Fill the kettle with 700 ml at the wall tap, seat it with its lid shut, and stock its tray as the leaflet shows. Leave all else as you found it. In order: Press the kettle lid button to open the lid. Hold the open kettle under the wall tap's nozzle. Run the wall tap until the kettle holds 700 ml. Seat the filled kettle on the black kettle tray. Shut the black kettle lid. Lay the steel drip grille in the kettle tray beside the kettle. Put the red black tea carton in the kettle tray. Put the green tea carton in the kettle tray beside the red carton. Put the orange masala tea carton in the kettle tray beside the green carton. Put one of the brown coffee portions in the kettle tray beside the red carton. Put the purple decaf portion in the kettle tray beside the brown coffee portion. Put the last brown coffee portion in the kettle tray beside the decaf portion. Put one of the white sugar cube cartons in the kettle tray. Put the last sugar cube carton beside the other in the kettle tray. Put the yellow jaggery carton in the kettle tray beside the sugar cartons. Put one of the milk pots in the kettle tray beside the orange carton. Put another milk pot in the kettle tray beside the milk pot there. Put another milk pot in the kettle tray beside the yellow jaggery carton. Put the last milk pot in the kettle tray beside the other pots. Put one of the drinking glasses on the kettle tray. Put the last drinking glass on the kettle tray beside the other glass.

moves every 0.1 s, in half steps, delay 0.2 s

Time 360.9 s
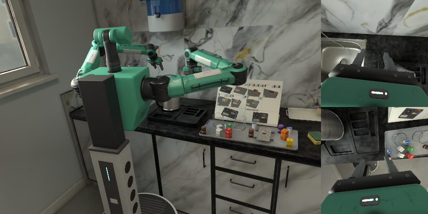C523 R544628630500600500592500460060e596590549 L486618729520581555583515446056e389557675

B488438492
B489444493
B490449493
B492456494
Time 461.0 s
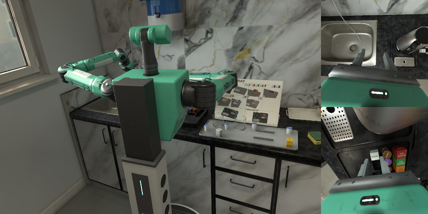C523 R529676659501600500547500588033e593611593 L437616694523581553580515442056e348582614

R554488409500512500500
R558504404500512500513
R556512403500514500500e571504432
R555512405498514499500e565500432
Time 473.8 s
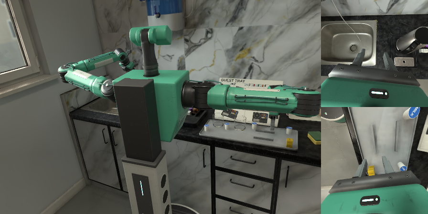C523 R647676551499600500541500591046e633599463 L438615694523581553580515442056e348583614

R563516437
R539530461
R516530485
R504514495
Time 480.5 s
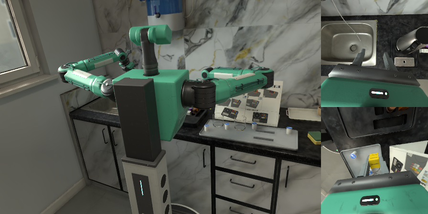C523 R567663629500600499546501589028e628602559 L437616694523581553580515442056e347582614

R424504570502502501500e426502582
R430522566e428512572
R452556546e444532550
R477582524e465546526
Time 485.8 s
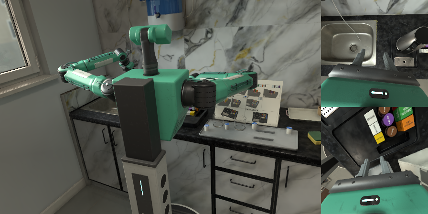C523 R548674636500600501574499568039e617609574 L438615694523581553580515442056e347582614

R522508432500538500500e533504455
R522508432500538500500
R522508432500538500500
R522508432500538500500
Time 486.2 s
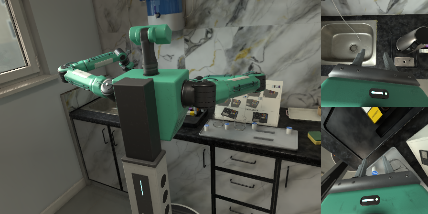C523 R552676622500600500590500545046e624609564 L437616694523581553580515442056e347582614

R522510433499538502500
R522514433499538502500
R518522443498530499500
R512530462498520499500
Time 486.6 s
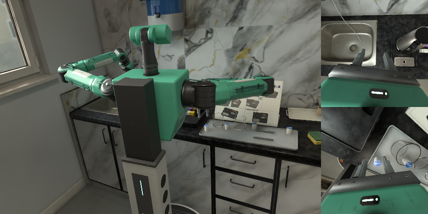C523 R556678608500600501598500518046e631611553 L437616694523581553580515442056e347582614

R504528482
R502516494500502500500
hold
hold
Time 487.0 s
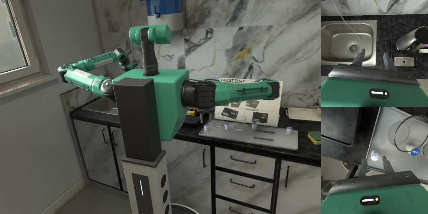C523 R559683600500600500600500502046e634615546 L437615694523581553580515442056e347582614

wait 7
R499500497
hold
hold
hold
hold
hold
hold
R503512499
R504526499502502501500
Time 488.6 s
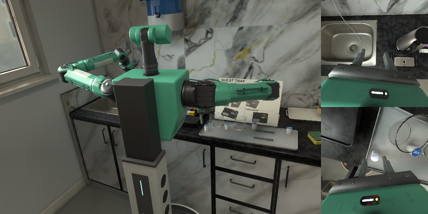C523 R559684600500600500600500503046e633615546 L437616694523581553580515442056e347582614

R504534499e497508501
R503530499e497508503
R501518498
hold
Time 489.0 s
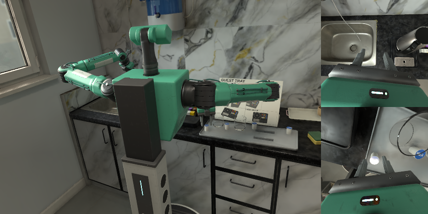C523 R559689600500600500600500502046e633617546 L437616694523581553580515442056e347582614

hold
R501498498500500500481
hold
hold
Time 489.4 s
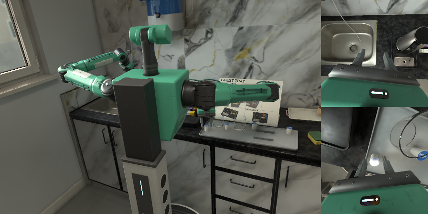C523 R559691600500600500600500502046e633618546 L437615694523581553580515442056e347582614

hold
hold
R499498497500500500497
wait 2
R501500496
R501496496
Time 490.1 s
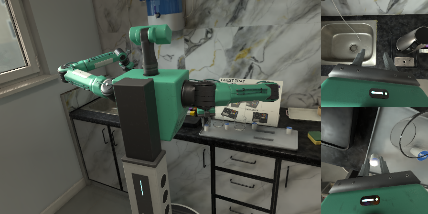C523 R559691600500600500600500502029e633618546 L437616694523581553580515442056e347582614

R503480499
R502462507500502500500
R503452539500510500500
R502454571500516500500
R505464593500522500500
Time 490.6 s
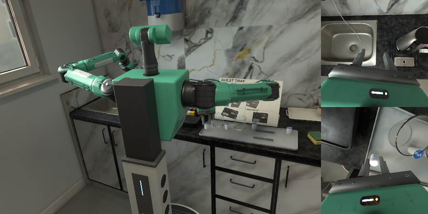C523 R560687601500600500600500501029e633616546 L437615694523581553580515442056e347582614

R504472601500524500500e470490559
R505476604500524500500e464488564
R504476601502524501500e463486561
R504476601502526501500
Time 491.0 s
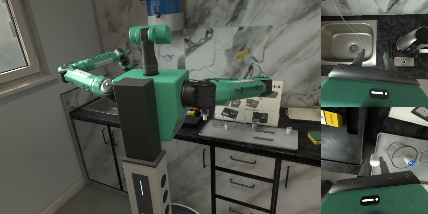C523 R560679621500600499599500485029e629613557 L437616695523581553580515442056e348582614

R506476602503526499500
R507478600501524498500
R506480602500524500500
R505492599502524501500
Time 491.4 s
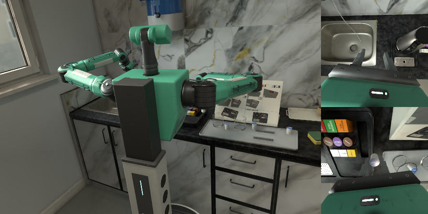C523 R561674643500600500594500467029e620611569 L437616694523581553580515442056e347582614

R504508589502520501500
R504526554503512499500e460508535
R504536518
R503526499
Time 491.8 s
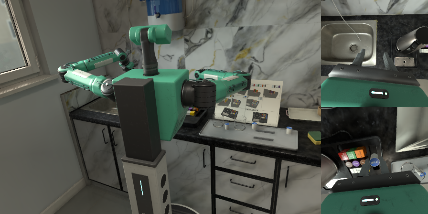C523 R562674661500600499589500454029e609611581 L437616694523581553580515442056e347582614

hold
hold
R501500496
hold
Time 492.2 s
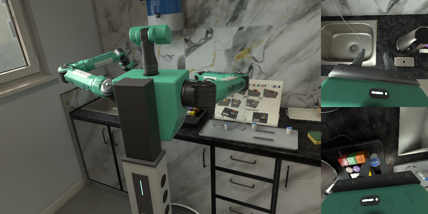C523 R562679664500600500588500452029e607613583 L438615694523581553580515442056e347582614

hold
hold
R501498496
hold
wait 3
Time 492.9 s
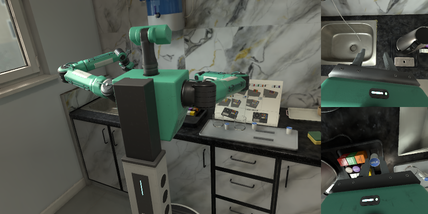C523 R562679664500600500588500452029e607613583 L437616694523581553580515442056e347582614

hold
R503504499
R503510499
R503512499
R502510501
R502510501
R502512501
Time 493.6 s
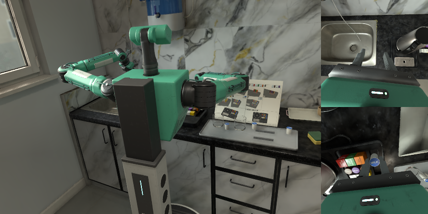C523 R563681664500600500588500452029e607614583 L437616694523581553580515442056e347582614

R503516499
R503520499
R503524499
R503524499
